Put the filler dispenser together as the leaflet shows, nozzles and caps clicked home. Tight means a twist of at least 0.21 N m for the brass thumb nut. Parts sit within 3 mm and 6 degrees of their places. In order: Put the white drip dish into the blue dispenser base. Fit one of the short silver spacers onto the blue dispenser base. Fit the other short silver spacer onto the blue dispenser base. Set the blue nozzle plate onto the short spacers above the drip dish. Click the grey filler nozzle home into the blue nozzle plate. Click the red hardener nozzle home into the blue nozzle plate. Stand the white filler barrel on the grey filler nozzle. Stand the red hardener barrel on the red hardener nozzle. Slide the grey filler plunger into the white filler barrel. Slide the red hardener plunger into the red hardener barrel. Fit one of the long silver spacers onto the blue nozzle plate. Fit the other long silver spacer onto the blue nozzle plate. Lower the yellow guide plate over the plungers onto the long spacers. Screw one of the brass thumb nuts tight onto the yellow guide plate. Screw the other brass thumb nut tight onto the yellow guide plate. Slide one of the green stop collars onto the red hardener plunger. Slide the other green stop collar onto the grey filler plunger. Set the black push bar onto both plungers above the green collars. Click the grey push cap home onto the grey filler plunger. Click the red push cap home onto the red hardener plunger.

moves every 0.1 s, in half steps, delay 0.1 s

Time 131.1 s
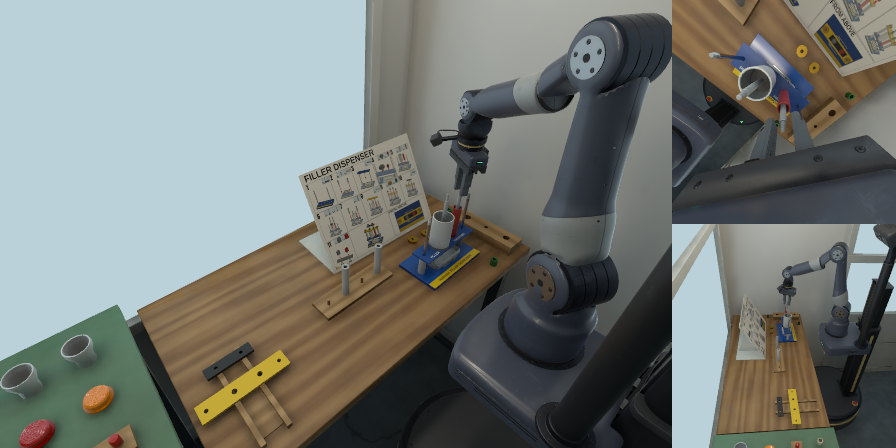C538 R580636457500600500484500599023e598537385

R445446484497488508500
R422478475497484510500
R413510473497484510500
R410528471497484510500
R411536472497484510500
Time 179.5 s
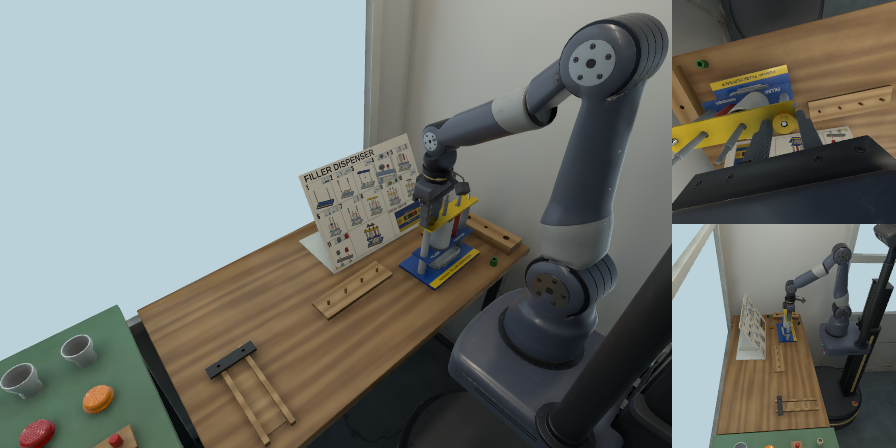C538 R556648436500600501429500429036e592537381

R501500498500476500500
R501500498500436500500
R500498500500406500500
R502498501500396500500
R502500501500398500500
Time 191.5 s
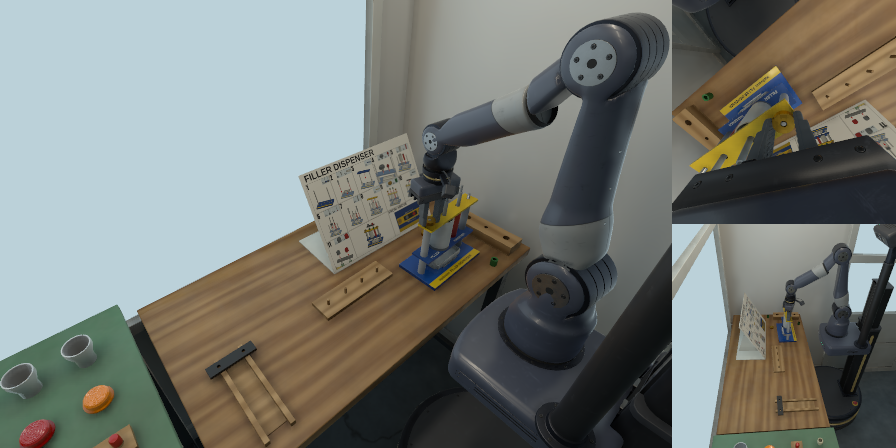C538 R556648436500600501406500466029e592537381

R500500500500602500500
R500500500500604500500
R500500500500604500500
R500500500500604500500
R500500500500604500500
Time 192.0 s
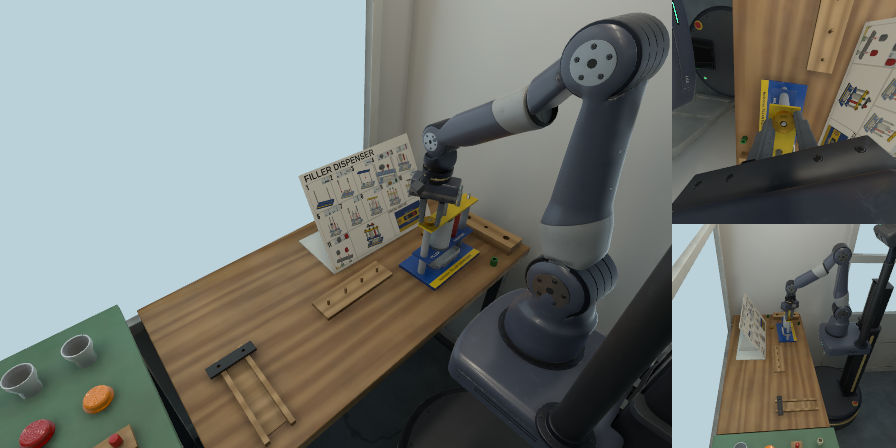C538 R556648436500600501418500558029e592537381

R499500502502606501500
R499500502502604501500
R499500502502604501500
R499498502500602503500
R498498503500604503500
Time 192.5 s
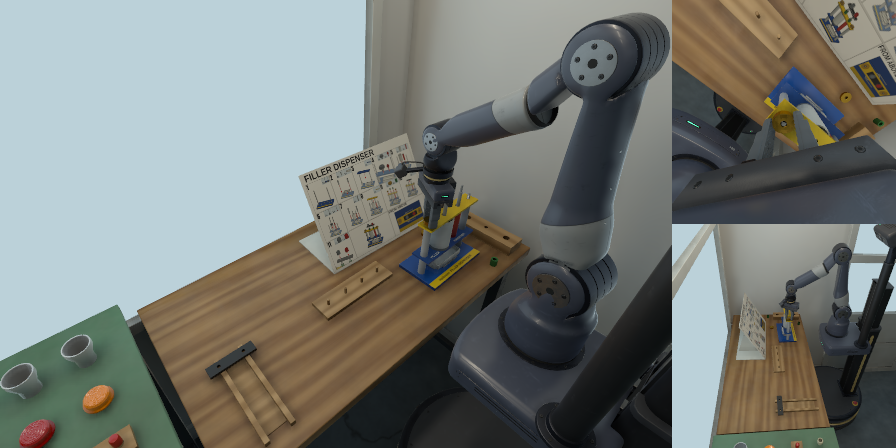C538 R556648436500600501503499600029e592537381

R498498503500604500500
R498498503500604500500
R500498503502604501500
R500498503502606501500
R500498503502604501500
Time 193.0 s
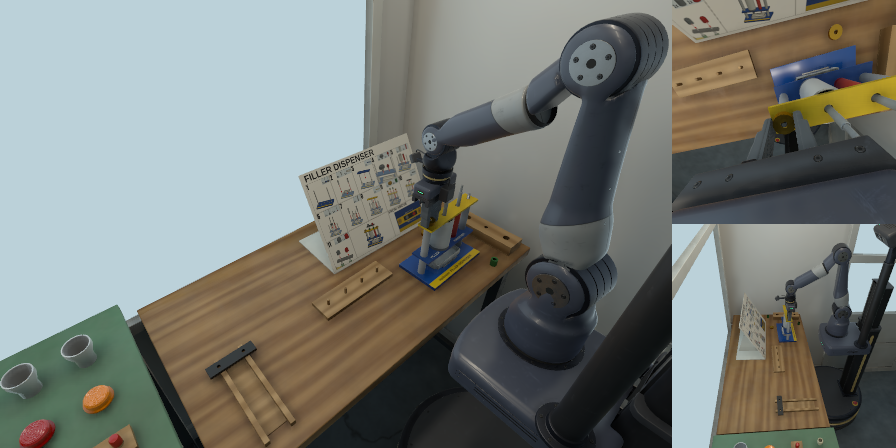C538 R556648436500600501585500553028e592537381

R500498503502604501500
R500498503500606500500
R500498503500604500500
R499498502502604501500
R499498502502604501500
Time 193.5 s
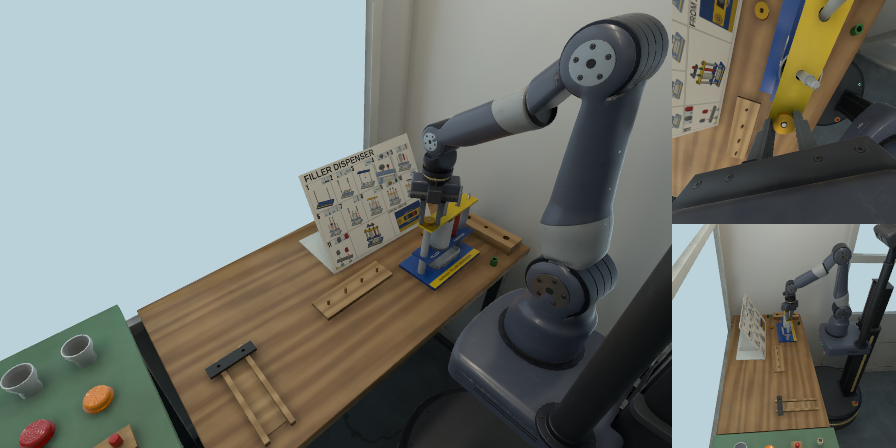C538 R556648436500600500591500459028e592537381

R499498502502604501500
R499498502502604501500
R499498502502604501500
R499498502502604501500
R500498503502604501500
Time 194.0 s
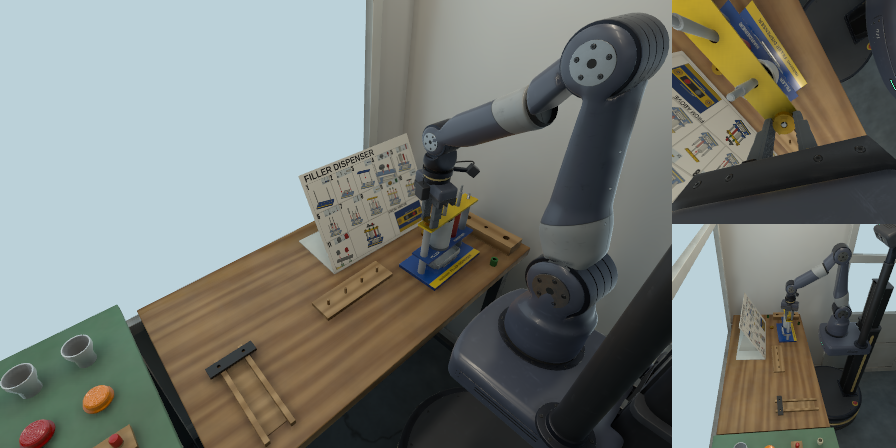C538 R556648436500600501526501404028e592537381

R500498503502604501500
R500498503502604501500
R500498503502598501500
R500498503502562501500
hold
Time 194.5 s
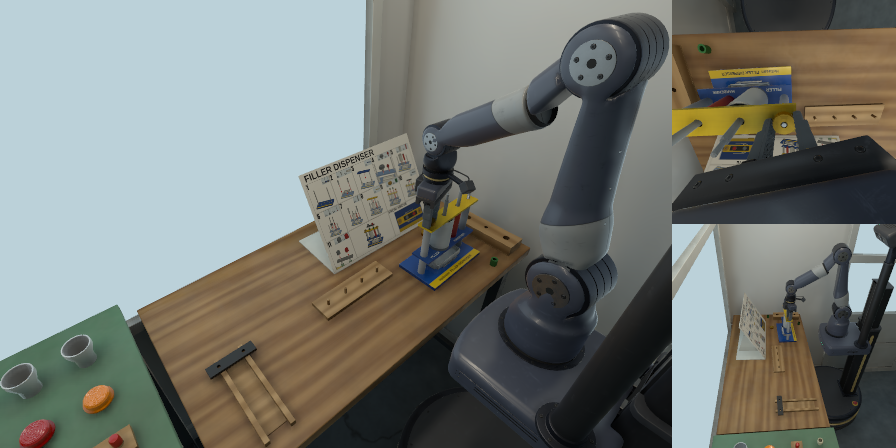C538 R556648436500600501432500427028e592537381

hold
R500498503500500500500
hold
hold
R500498503502498501510
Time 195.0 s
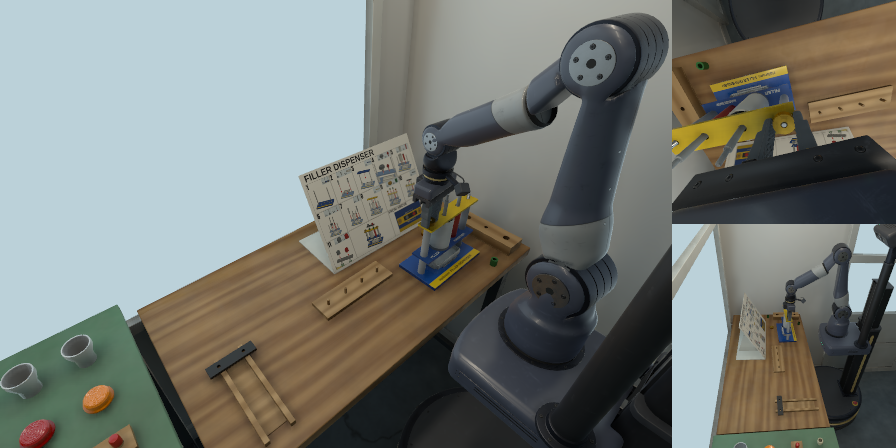C538 R556648436500600500429500430028e592537381

R500498503502498501508
hold
hold
R500500500500494500500
R500500500500456500500
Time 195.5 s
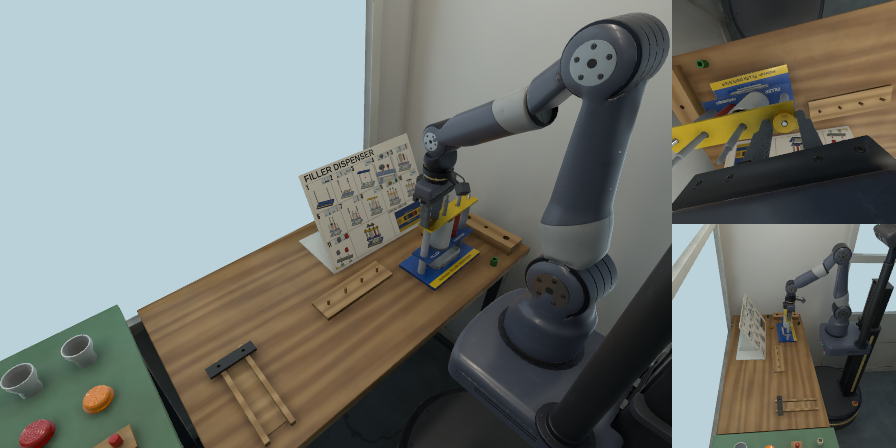C538 R556648436500600501429500429036e592537381

R500498500500416500500
R501498498500398500500
R501500498501398498500
R502500501501396498500
R502500501500396500500
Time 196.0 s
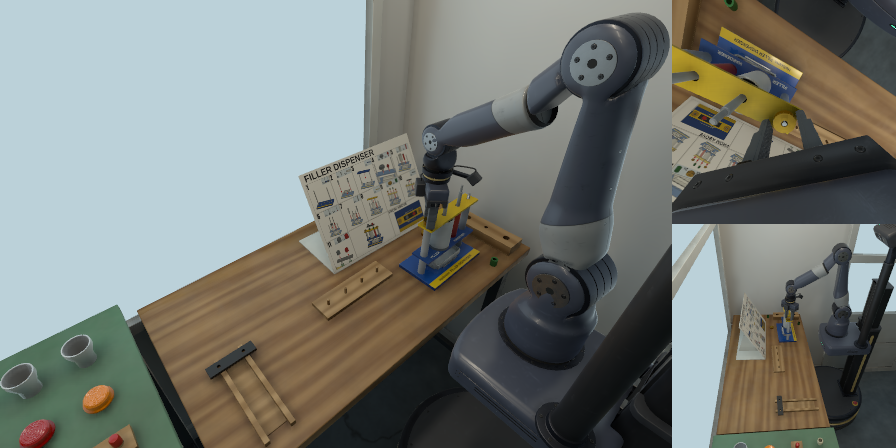C538 R556648436500600502502502400036e592537381

R503500500500396500500
R501500498500396500500
R500498500500396500500
R500498500498396499500
R500500500498396499500
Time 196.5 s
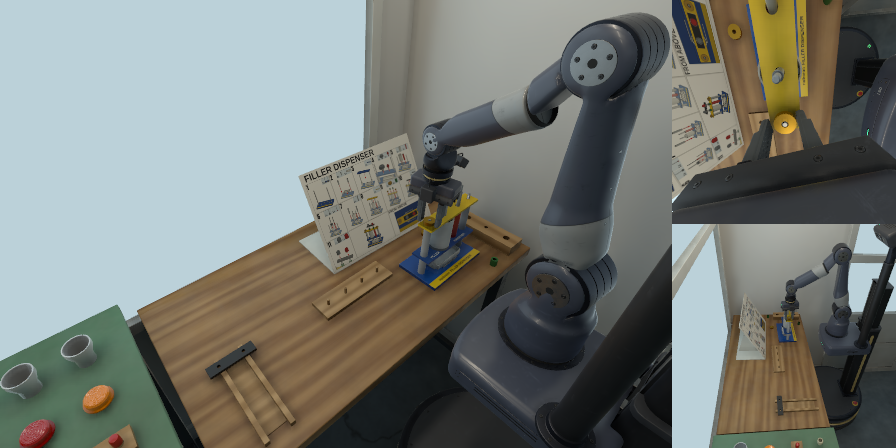C538 R556648436500600501589501455036e592537381

R500500500500398500500
R502500501500398500500
R503498500500396500500
R503500500500394500500
R501500498500396500500
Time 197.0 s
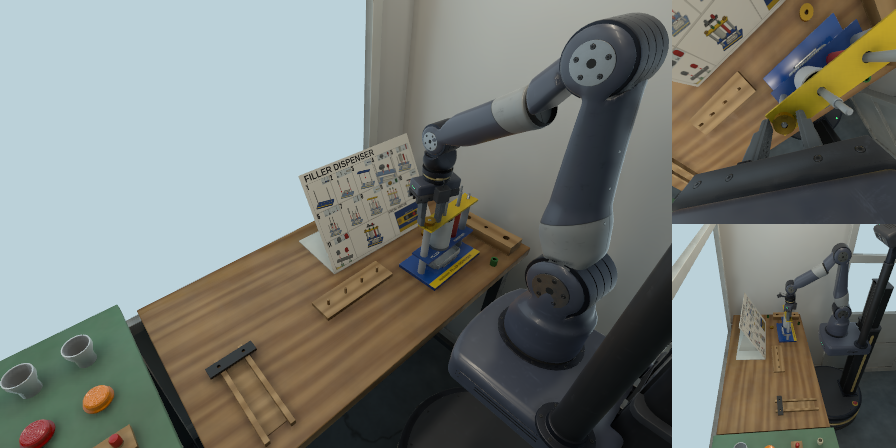C538 R556648436500600501592500540036e592537381

R500500500500398500500
R500498500500396500500
R502498501500394500500
R502500501500396500500
R500500500500396500500
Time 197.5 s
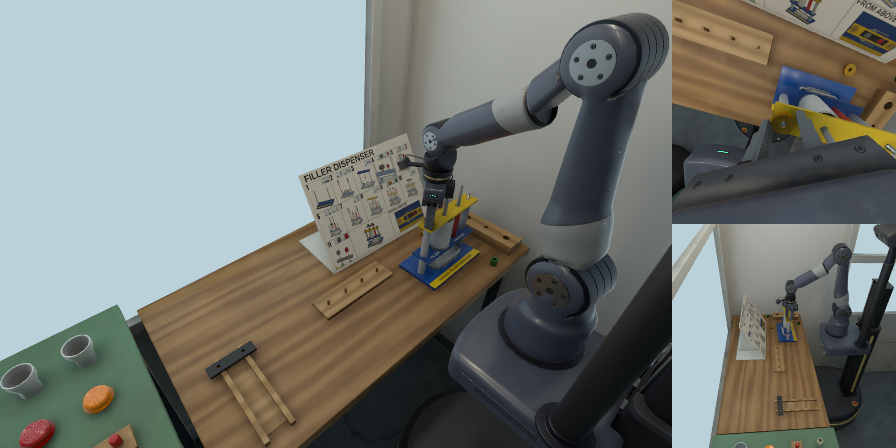C538 R556648436500600501517499598036e592537381

R500500500501398498500
R501500498501398498500
R501500498500396500500
R502498501500394500500
R502498501500394500500
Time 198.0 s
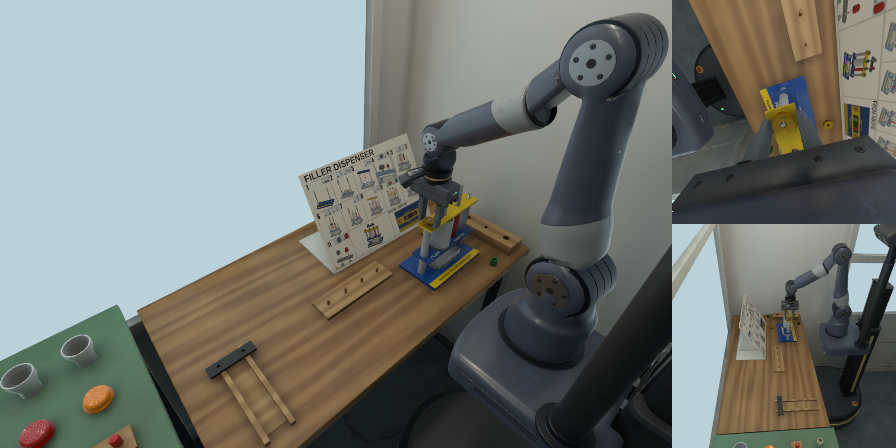C538 R556648436500600501428499570036e592537381

R501500498500396500500
R501500498500396500500
R502498501500396500500
R502498501500404500500
R500500500500438500500
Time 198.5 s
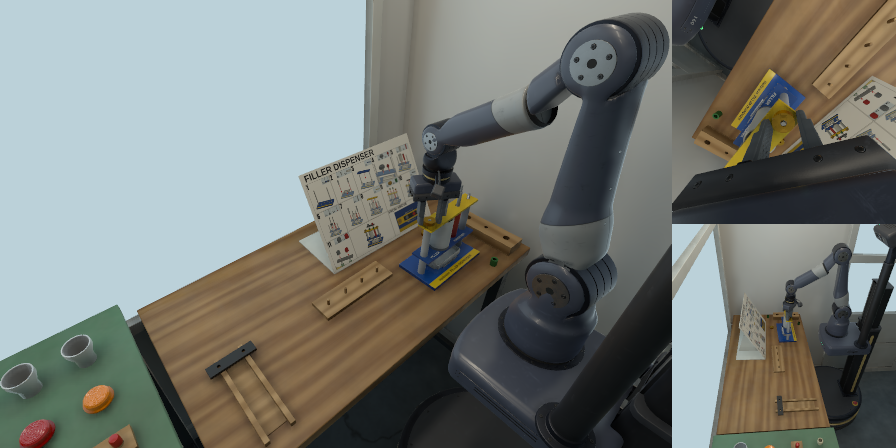C538 R556648436500600501402500480036e592537381

hold
hold
R503500500500500500494
hold
R500498500500500500494
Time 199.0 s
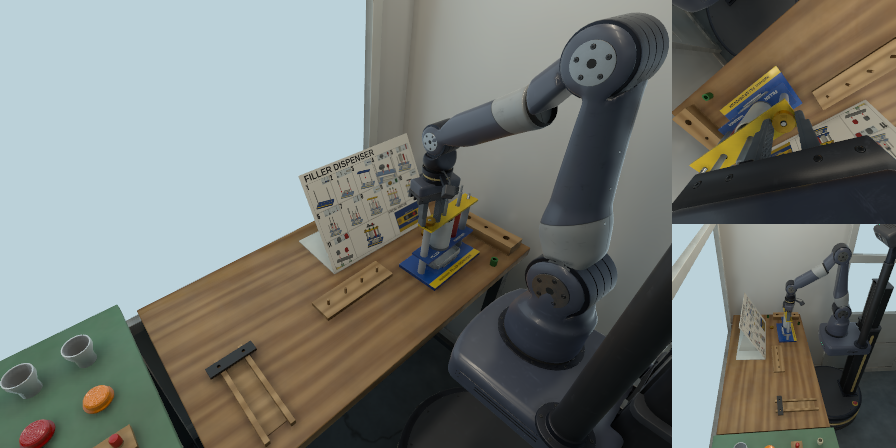C538 R556648436500600501407500462030e592537381

R500498500500502500494
hold
hold
R500498500500500500494
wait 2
R500498500500544500500
R502498501500588500500
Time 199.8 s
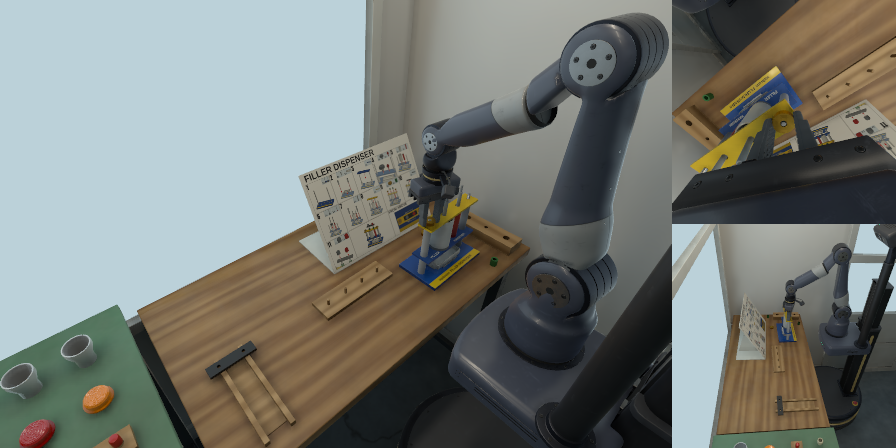C538 R556648436500600501407501463029e592537381

R500498500502606501500
R500498500502608501500
R500498500499606502500
R500498500499606502500
R499498502502608501500
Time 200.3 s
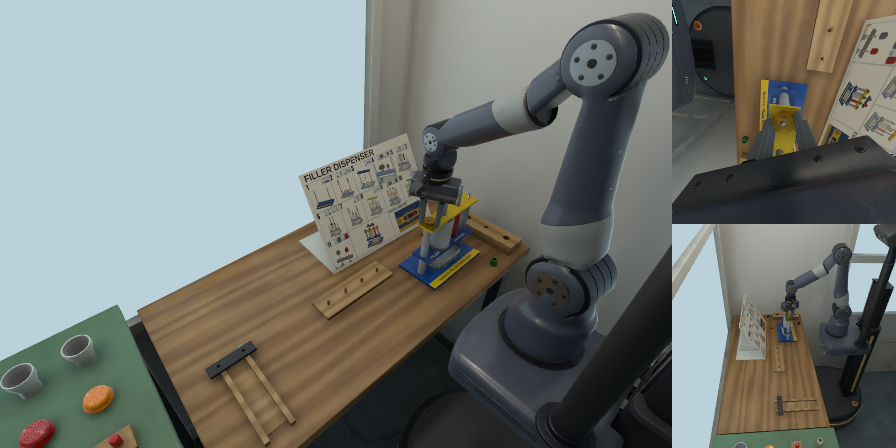C538 R556648436500600501414500551029e592537381

R499498502502608501500
R499498502502608501500
R499498502500606503500
R499498502500606503500
R498498503502608501500
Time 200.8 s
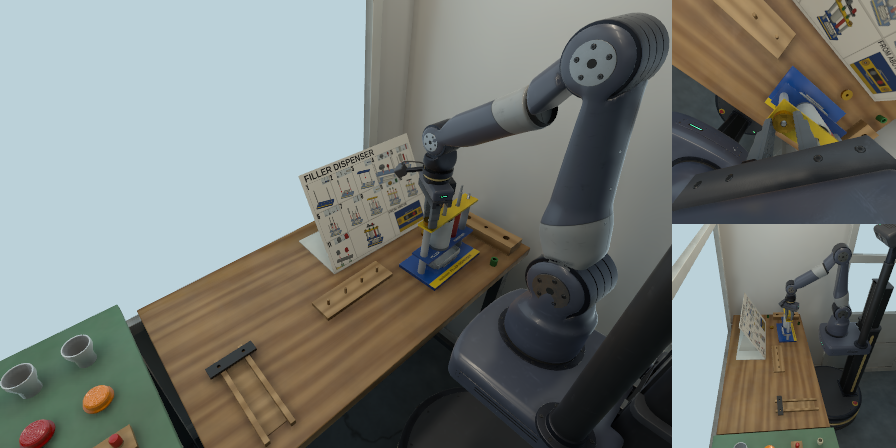C538 R556648436500600501498499600029e592537381

R498498503502608501500
R498498503502608501500
R500498503500606500500
R500498503500608500500
R500498503502608501500
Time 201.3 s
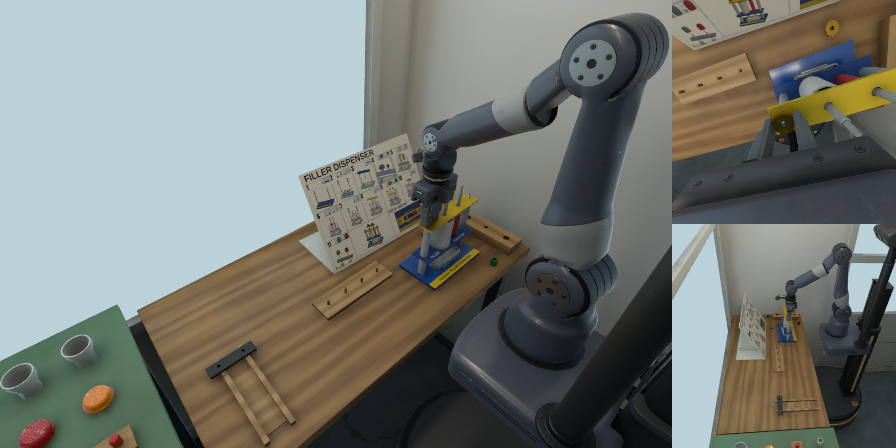C538 R556648436500600501589499547028e592537381

R500498503502608501500
R500498503502610501500
R500498500500604500500
R500498497500566500500
hold
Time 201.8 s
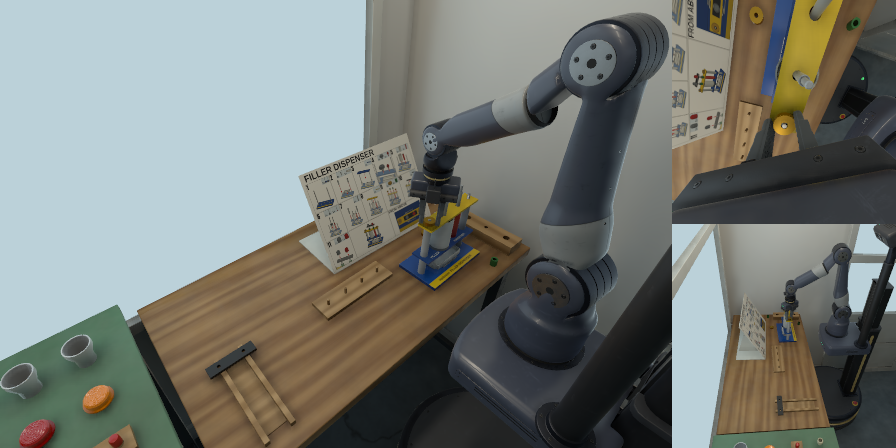C538 R556648436500600501592500461029e592537381

hold
hold
R499498502499502502516
hold
R501500498500500500500
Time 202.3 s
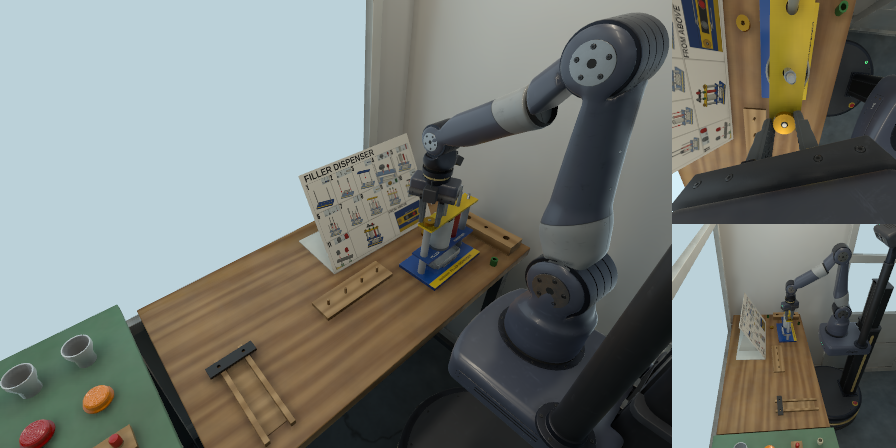C538 R556648436500600501587500452039e592537381

hold
R506486502500498500500
R512460507500496500500
R531444518500490500500
R555446533500482500500
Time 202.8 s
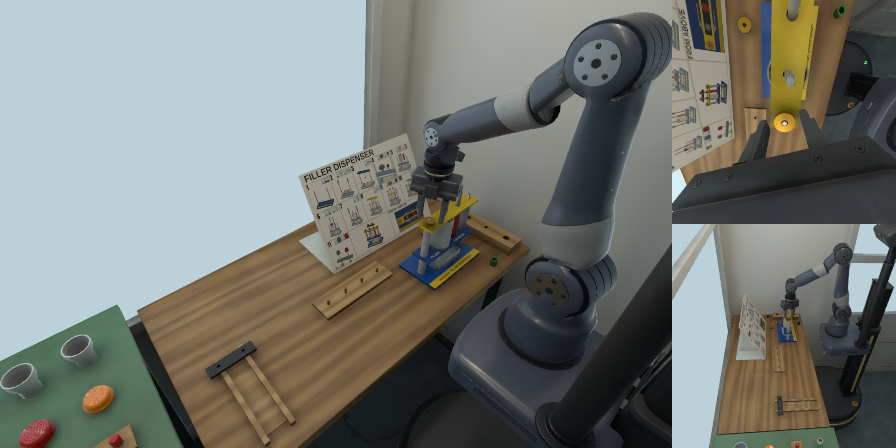C538 R558642437500600501589500454044e595536377

R562450551500478500500
R551450565498478499500
R539460578498480499500
R528476587501480498500
R518504587501482498500
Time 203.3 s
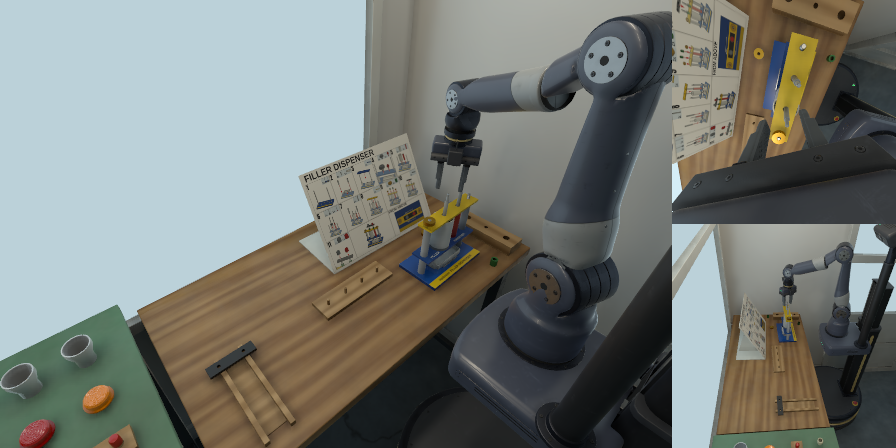C538 R570630452500600500595500470044e597536380

R507540578500486500500
R501568563500490500500
R496582549502492501500
R492590538502494501500
R490592534500496500500
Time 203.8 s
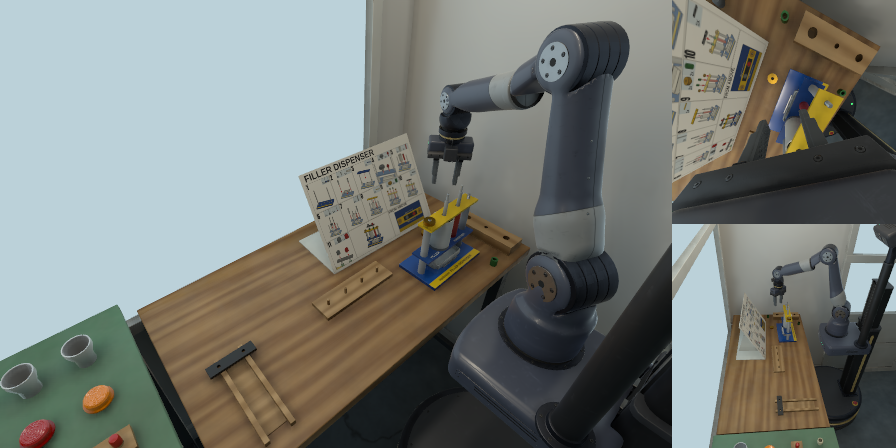C538 R572642471500600500598500482044e592543401

R489590532
R489592529501498498500
R488594523
R491596516502500501500
R495588506
